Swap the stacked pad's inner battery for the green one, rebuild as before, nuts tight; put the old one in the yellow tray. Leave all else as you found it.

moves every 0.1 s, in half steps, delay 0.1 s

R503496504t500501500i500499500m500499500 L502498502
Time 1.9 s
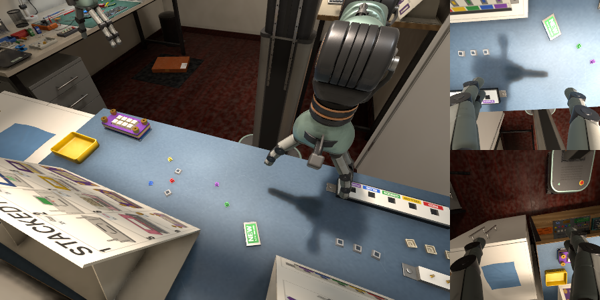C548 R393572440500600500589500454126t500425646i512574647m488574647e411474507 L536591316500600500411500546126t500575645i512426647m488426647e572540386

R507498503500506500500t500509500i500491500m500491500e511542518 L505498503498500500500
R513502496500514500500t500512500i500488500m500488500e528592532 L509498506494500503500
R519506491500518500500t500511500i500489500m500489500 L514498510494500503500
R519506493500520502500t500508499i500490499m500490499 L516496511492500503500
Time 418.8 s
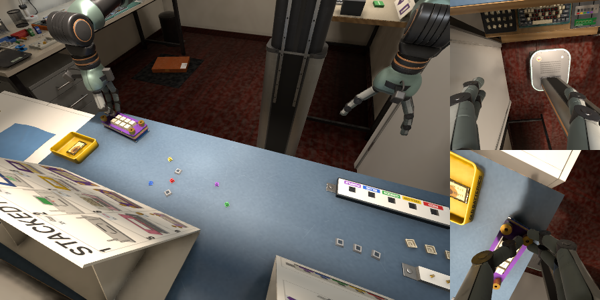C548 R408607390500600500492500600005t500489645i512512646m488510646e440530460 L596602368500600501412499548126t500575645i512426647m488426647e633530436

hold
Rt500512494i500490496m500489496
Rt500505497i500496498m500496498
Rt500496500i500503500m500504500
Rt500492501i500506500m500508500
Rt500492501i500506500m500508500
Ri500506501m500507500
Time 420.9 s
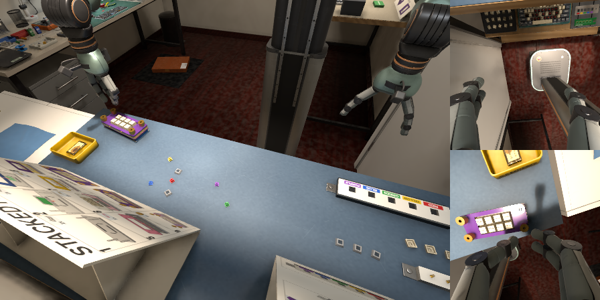C548 R409597393500600500415500553020t500481645i512518647m488518646e433521466 L596602368500600501412499548126t500575645i512426647m488426647e633530436

R506488513500392500500
R506486513500392500500
R507486515500394500500
R507488515500394500500
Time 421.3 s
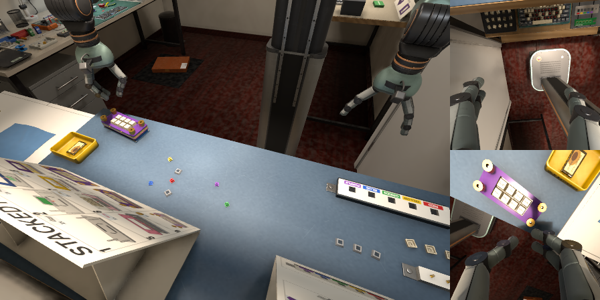C548 R410595396500600500403500475020t500481645i512518647m488518646e430515469 L596602368500600501412499548126t500575645i512426647m488426647e633530436

R506488513500398500500
R506490509500414500500
R505492507500436500500
R505494505500466500500
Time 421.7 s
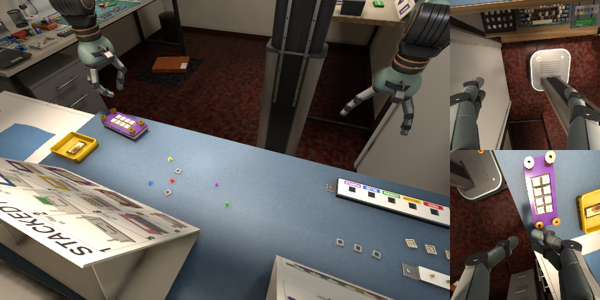C548 R411593398500600500441500419020t500481645i512518647m488518646e427508471 L596602368500600501412499548126t500575645i512426647m488426647e633530436

R502496502500488500500
hold
hold
Rt500496500i500504500m500504500
Rt500487500i500513500m500513500
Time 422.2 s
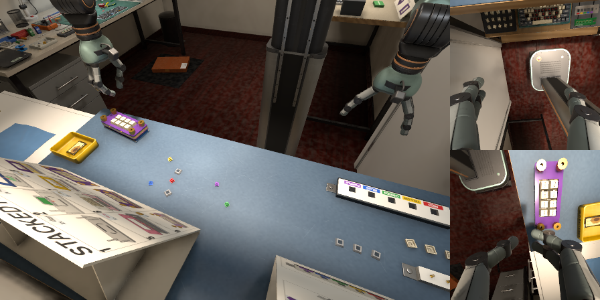C548 R411592399500600500450500413020t500481645i512518647m488518646e426506472 L596602368500600501412499548126t500575645i512426647m488426647e633530436

Rt500480500i500521500m500521500
Rt500475500i500526500m500526500
Rt500481500m500520500
hold
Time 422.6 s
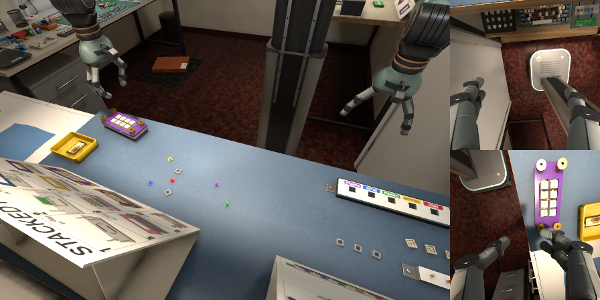C548 R411592399500600500450500414056t500463646i512536647m488536647e426506472 L596602368500600501412499548126t500575645i512426647m488426647e633530436

hold
hold
hold
hold
